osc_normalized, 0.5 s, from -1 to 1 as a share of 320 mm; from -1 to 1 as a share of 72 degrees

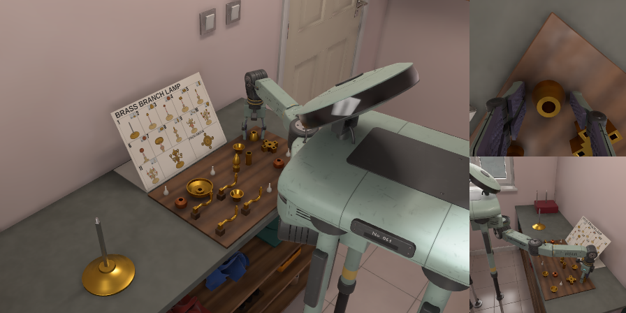R 699 -511 852, 0 0 -100, -87 -50 0, 58. Base. Camera -133 840 1903, 45 -67 -59, -82 -57 2

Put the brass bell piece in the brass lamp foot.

[0.000, 0.000, 0.000, 0.000, -0.003, 0.000, 0.37, 0.000, 0.000, 0.000]
